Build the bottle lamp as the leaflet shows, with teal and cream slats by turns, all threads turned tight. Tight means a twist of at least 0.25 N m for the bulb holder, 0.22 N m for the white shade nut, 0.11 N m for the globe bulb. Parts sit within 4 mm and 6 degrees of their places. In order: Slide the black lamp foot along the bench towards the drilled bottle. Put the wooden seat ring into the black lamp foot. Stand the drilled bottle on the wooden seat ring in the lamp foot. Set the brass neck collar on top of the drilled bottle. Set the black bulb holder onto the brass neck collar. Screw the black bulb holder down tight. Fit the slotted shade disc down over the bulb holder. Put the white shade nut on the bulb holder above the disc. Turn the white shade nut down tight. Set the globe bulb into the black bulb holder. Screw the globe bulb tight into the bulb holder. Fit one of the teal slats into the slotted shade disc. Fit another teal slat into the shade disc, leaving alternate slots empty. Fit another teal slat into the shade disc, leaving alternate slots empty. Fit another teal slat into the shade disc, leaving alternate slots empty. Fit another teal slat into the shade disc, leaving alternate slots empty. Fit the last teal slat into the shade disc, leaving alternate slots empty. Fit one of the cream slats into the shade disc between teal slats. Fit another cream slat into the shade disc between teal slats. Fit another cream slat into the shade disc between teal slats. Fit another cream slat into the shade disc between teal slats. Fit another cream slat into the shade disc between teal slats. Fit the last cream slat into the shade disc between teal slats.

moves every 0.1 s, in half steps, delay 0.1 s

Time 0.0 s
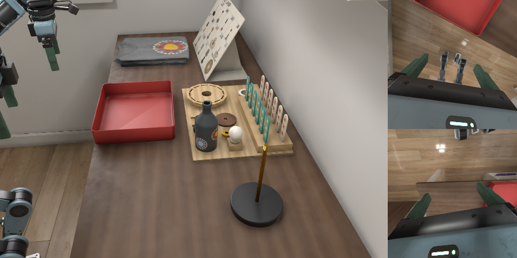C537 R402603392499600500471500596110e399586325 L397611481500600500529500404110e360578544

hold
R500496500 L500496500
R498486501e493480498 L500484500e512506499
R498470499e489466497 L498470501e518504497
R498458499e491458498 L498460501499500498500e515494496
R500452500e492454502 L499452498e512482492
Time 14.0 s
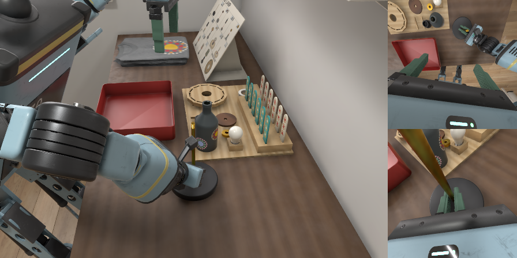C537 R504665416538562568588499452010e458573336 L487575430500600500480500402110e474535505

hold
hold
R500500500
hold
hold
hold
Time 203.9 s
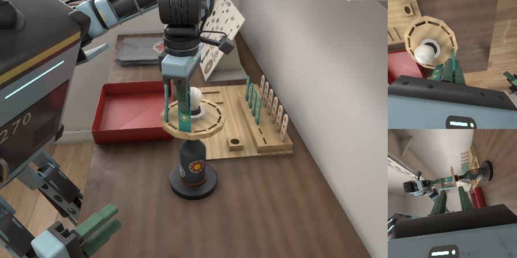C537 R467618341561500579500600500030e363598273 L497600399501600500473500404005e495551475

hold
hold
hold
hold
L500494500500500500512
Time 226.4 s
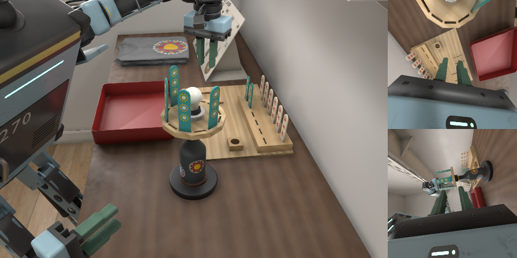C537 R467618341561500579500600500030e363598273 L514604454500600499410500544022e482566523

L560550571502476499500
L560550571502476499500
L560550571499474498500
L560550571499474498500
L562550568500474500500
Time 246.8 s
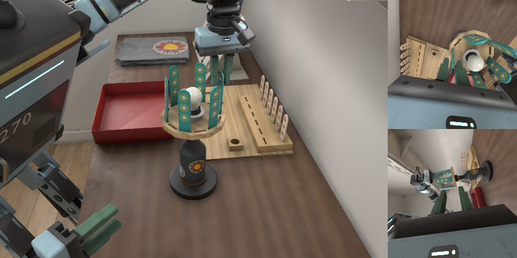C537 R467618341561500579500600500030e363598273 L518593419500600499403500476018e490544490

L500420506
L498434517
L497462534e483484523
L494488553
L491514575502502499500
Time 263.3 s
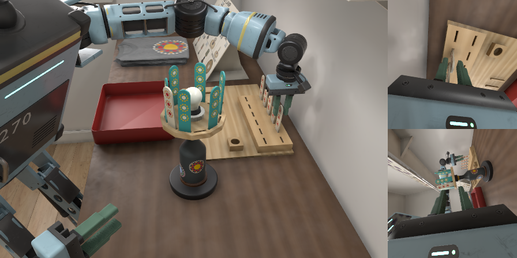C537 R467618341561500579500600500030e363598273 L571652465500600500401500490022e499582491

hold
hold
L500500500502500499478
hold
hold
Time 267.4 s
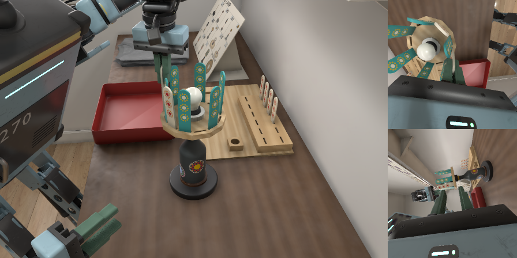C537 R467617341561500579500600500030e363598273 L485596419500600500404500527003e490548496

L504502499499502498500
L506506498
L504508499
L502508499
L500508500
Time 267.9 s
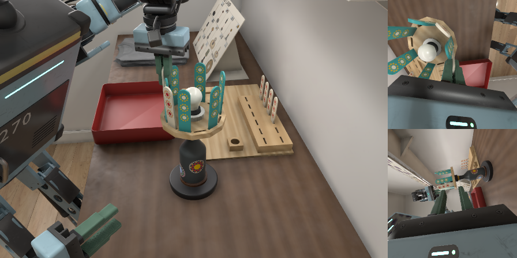C537 R467618341561500579500600500030e363598273 L486597419501600500404501528003e490548495

L500508500
L500514500
L500518500
L500512500
hold
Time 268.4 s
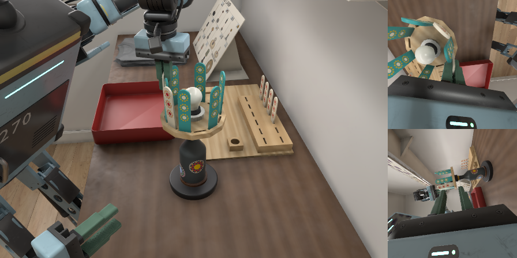C537 R467618341561500579500600500030e363598273 L486600419501600500404501528003e491550496

hold
L500502500500500500510
L500502500501500502505
hold
L500500500500500500500
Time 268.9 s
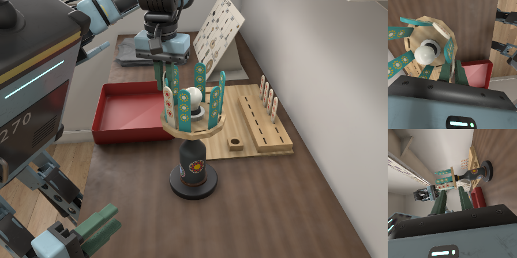C537 R467618341561500579500600500030e363598273 L486601419501600500404501528006e491550496

hold
hold
L502490499500500500512
L502474499e492482500
L500454500
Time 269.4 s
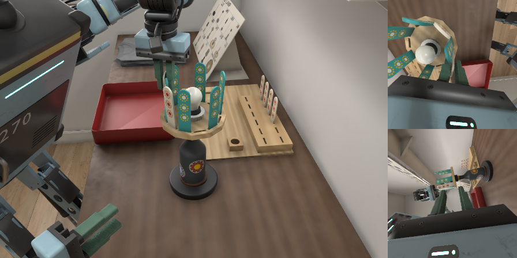C537 R467618341561500579500600500030e363598273 L486599419501600500404501528018e491550495

L498434501
L502434506
L507450517500498500500
L516472537500496500500
L525492562500494500500e484512556
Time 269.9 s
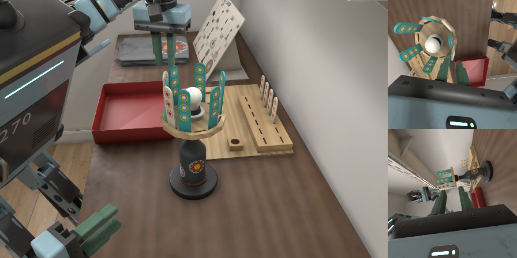C537 R467618341561500579500600500030e363598273 L487585421501600500404501527018e488544496

L534508580500492500500e480524574
L540514589500490500500e478534579
L547522589500490500504e477542575
L554528585500490500500e476544566
L563534578500490500500
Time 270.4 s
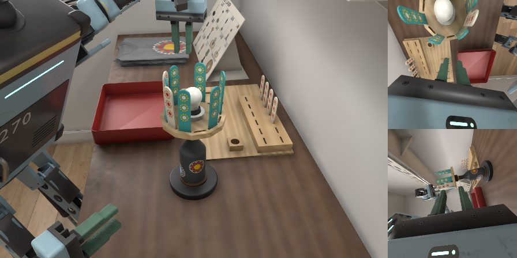C537 R467618341561500579500600500030e363598273 L499589446501600499402501518022e481554518

L566540569502490499500
L571546562502490499500
L574548559500490500500
L577548556500488500500
L578548551500488500500e498520509
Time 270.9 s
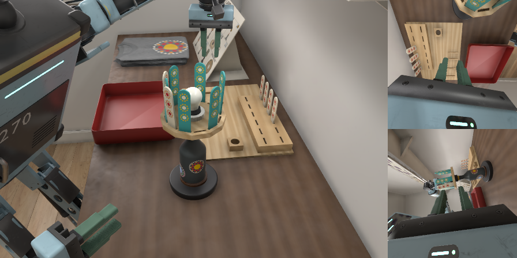C537 R467618341561500579500600500030e363598273 L516600462500600499400500510022e479563526

L581550547499490498500e502514501
L582550542501490498500e509510494
L584552535501490498500
L586554528499490498500
L587558522500490500500
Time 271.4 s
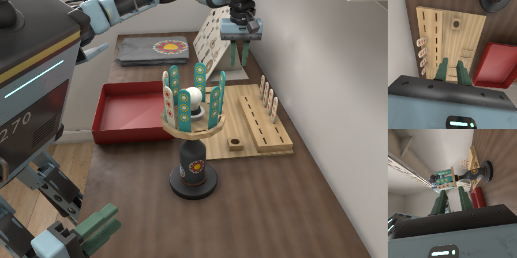C537 R467617341561500579500600500030e363598273 L537613474500600500400500500022e480567526

L587558514500492500500
L587560508499492498500
L585562502499492498500
L580560497499492498500
L571556495499494498500
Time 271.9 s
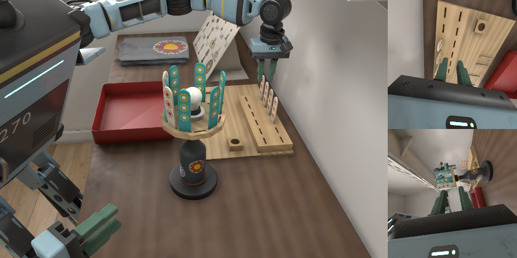C537 R467618341561500579500600500030e363598273 L562631478499600500400499491022e492574510

L552548494499496498500
L529540494e517514462
L513526494
hold
hold
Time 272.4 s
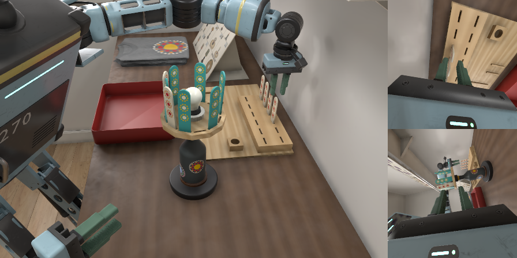C537 R467617341561500579500600500030e363598273 L569640478499600500401499489022e496578501

hold
L500500500
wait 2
L499514498
L499532498
L499550498501498498500
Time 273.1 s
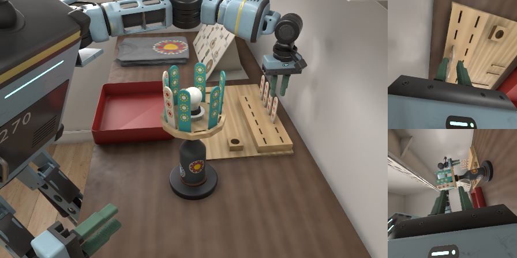C537 R467617341561500579500600500030e363598273 L569643478500600500401500489022e496580501

L500556500
L500550500
L499536498
L499518498
L500506500502500499500
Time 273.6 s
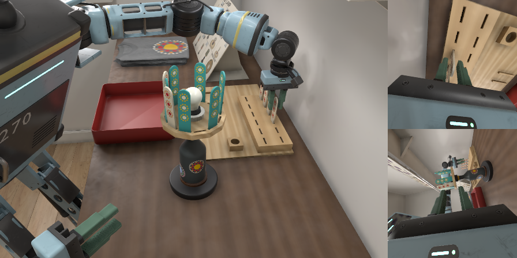C537 R467618341561500579500600500030e363598273 L569654477501600500401501489022e497585501

hold
hold
L500500500500500500478
hold
hold
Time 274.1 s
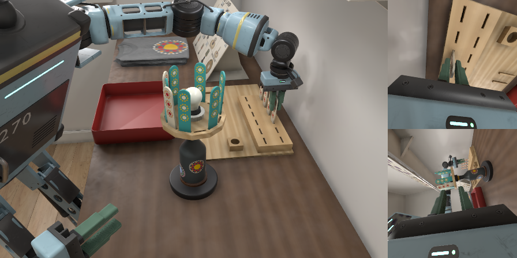C537 R467617341561500579500600500030e363598273 L569654477501600501401501489006e497585500

hold
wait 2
L501482502
L501462502
L498440501
L494428500500498500500e495460512
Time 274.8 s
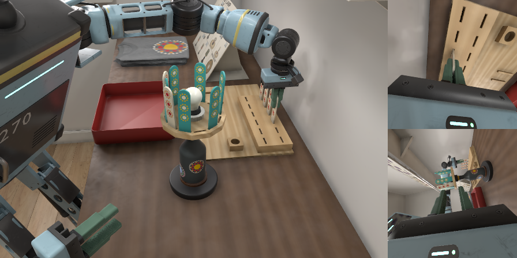C537 R467618341561500579500600500030e363598273 L569650478501600501401501489003e496583501

L477434500500492500500
L457448503500484500500
L431462506500476500500
L412464505499468502500
L405466501499464502500
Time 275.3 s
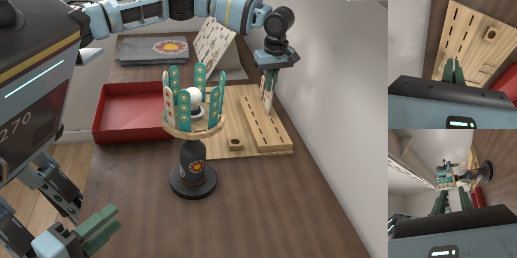C537 R467618341561500579500600500030e363598273 L558634478502600501403502474003e488574517

Re500502500 L406466496499464502500e455488562
L408466490501464502500e458488551
L411466485501462502500
L416464479499462502500
L419466474499462502500
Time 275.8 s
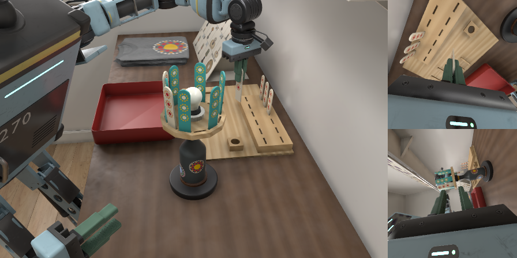C537 R467617341561500579500600500030e363598273 L535626476502600501416502446003e479572528

L421466469501462502500
L422466465501464502500
L424466463499464502500
L425466460498464501500
L426466458500462500500e500474494
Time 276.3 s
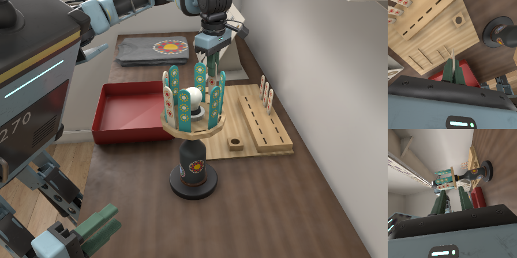C537 R467618341561500579500600500030e363598273 L514616467501600501439501421003e474571533

L428466455501462502500
L429464453499462502500
L431464450499464502500
L434466445499464502500
L436466439498464501500
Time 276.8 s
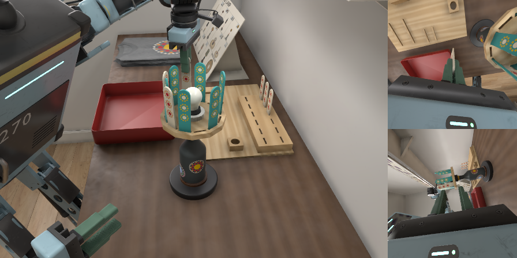C537 R467617341561500579500600500030e363598273 L493606454501600500473500404003e477562527

L439466434498464501500
L441466429501462502500
L446466423501462502500
L452466415498464501500e529452416
L459470408498468501500
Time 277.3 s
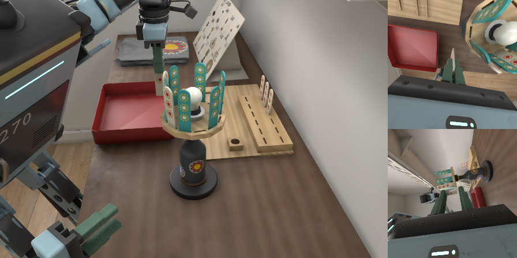C537 R467618341561500579500600500030e363598273 L479598437501600501504501400003e483551513

L468476403499474502500e530470395
L483484399498484501500e525480394
L499494395498492501500
L516498396
L534500402
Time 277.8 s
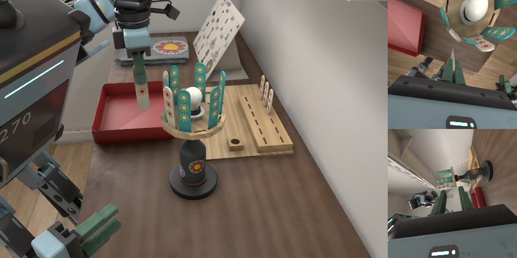C537 R467618341561500579500600500030e363598273 L472592411500600500524500403003e490542485

L555500411
L570502423
L588502443e503512451
L598504465e504514470
L597504490e504510491
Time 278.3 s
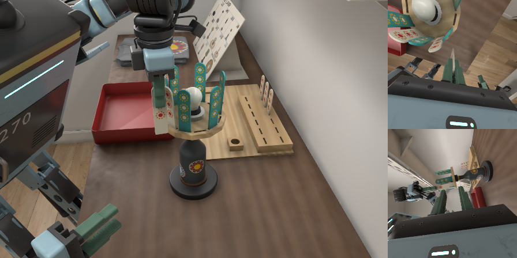C537 R467618341561500579500600500030e363598273 L488592388499600500524500403003e492545465

L588506511e504508507
L563508533e506508531
L535512546e508508544
L512512546
L500510537
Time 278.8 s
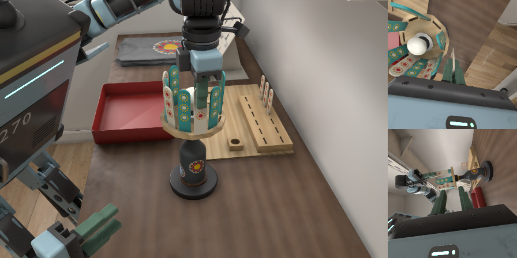C537 R467617341561500579500600500030e363598273 L506594393500600499524499403003e494547468

L495506520
L498502507
hold
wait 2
L499502502
L500506506501498502500
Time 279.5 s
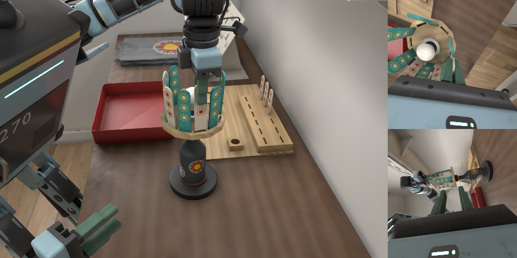C537 R467618341561500579500600500030e363598273 L506596398500600500524500403003e494548474

L500508506
L501510502
L500508500
L500508500
L500512500
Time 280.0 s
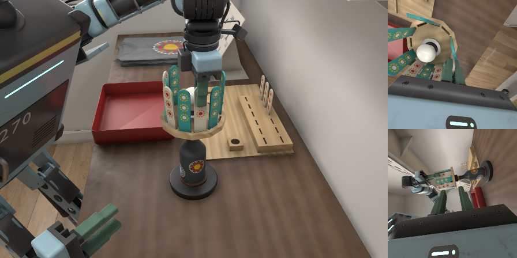C537 R467618341561500579500600500030e363598273 L506598399499600500525500403003e494549474

L500518500
hold
L500504500
hold
hold
L500502500500500500510
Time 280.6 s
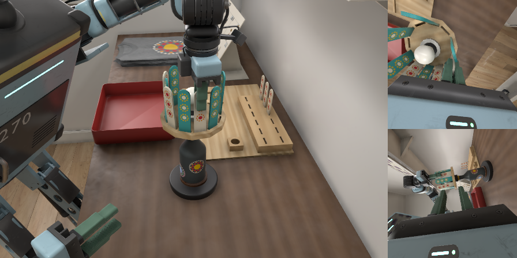C537 R467617341561500579500600500030e363598273 L506600399500600500525500403003e495550475

L500502500500500500505
hold
hold
L500500500
hold
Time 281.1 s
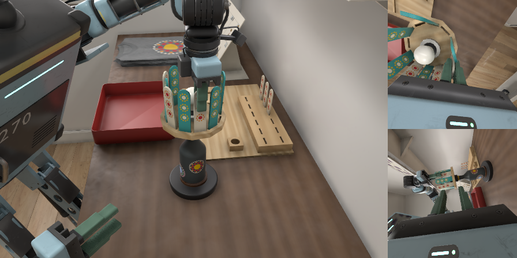C537 R467618341561500579500600500030e363598273 L506601398500600500525500403006e495550475

L500492500500500500512
L500474500
L500450500
L500430500e484466494
L498432509500498500500
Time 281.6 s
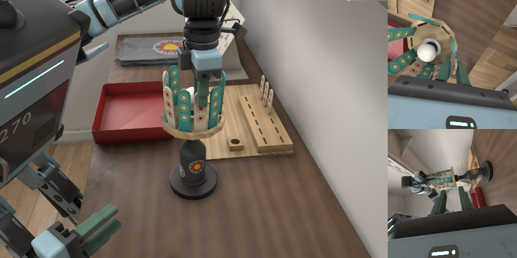C537 R467618341561500579500600500030e363598273 L506595399499600500525500403018e494548474

L494450522500494500500
L488472547500490500500
L480488574500484500500
L473498592500478500500
L470502603502474499500e478502601
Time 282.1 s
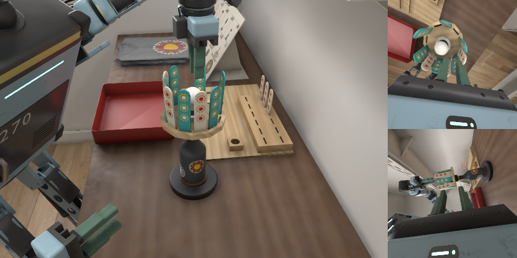C537 R467618341561500579500600500030e363598273 L502584411500600499534499406018e490544488

L475506606502472499504e472508603
L483512606501470502500e469520601
L496518609501468502500
L508522608502466501500
L521530602502464501500
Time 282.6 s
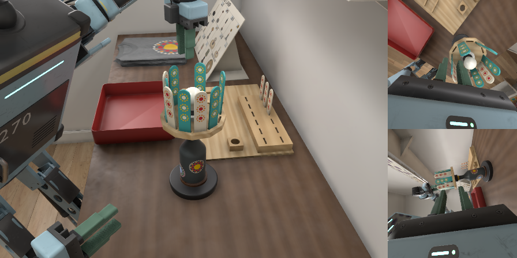C537 R467618341561500579500600500030e363598273 L498587439500600499558499419022e482550515

L532534597502462499500
L540536593500464500500
L547538589500464500500e465540555
L557540582502462499500
L564540576502462499500
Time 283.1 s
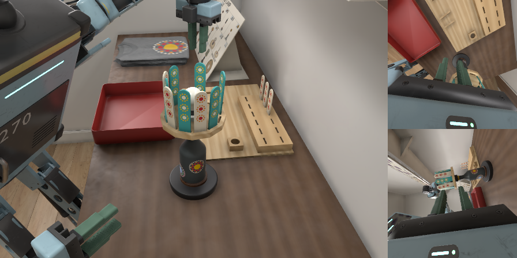C537 R467617341561500579500600500030e363598273 L508596465500600499583500444022e473562532

L569542571502464499500
L576542567500464500500
L584542556499466498500
L589544546501468498500
L592546535502470499500e526496474
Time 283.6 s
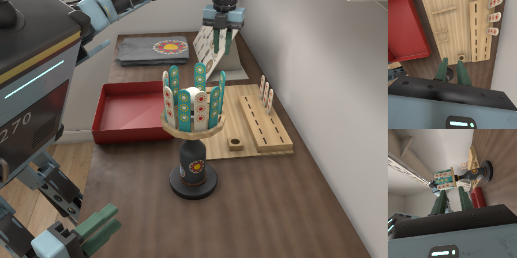C537 R467617341561500579500600500030e363598273 L526607482499600499596501472022e472568534

L596546524500472500500e534492464
L597546515499474498500e543496453
L600546508501476498500e550502441
L599548504501478498500e557504429
L594552502499480498500
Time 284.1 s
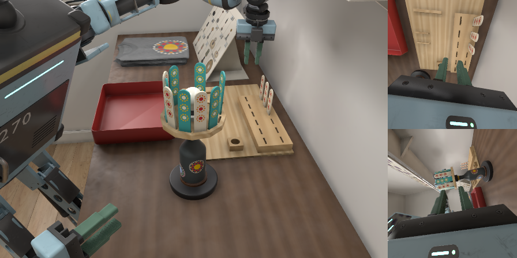C537 R467618341561500579500600500030e363598273 L553621490499600500600501499022e485568519

L577560500499484498500
L553572498499488498500
L530566496
L514552496
L503532497
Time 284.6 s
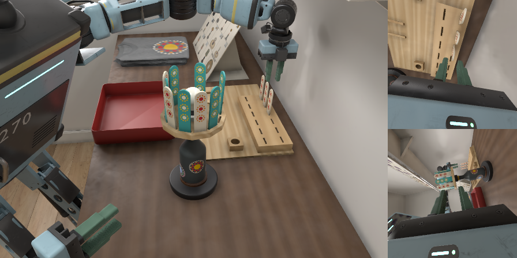C537 R467618341561500579500600500030e363598273 L568637491499600500599501511022e493576507

hold
L501502498
hold
hold
hold
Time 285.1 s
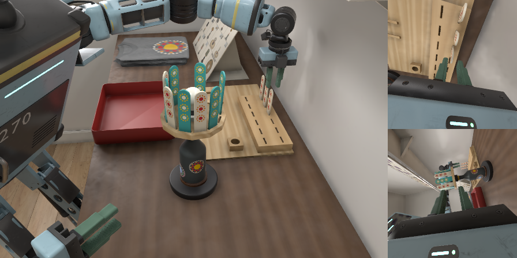C537 R467617341561500579500600500030e363598273 L568640490500600500599500510022e493576507

L499514498
L499530498502498499500
L499548498
L499558498499500498500e503518497
L500550500499500498500
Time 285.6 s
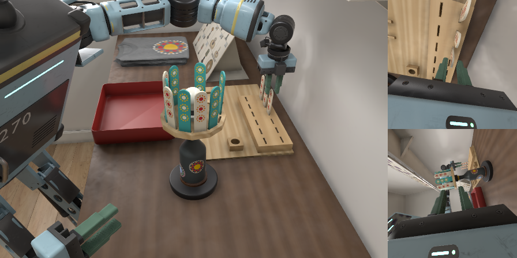C537 R467618341561500579500600500030e363598273 L568648490500600501599500511022e494579507

L500534500
L499518498
hold
hold
L501500502500500500478
